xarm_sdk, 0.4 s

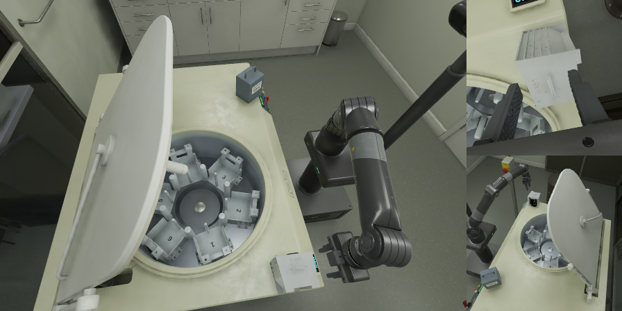R 400 589 1129, 16 0 -99, 0 100 0, 55. Camera 687 632 1832, -8 -53 -84, -99 14 1
arm.set_servo_cartesian([400.0, 588.5, 1128.8, -179.9, 9.5, -180.0])
arm.set_gripper_position(422)

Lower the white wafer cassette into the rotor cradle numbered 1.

arm.set_servo_cartesian([414.1, 589.8, 1118.7, -180.0, 9.5, -180.0])
arm.set_gripper_position(252)
